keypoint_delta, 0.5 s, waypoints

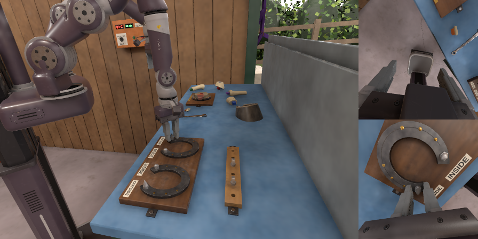R -55 345 633, 0 100 0, -86 0 -51, 25. L -146 152 1069, 0 100 0, 52 0 -85, 94. Base. Camera 390, -3 40 91, 100 8 0

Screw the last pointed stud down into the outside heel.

R501500500479500483519500516 L500500500500500500500500500 B500500500
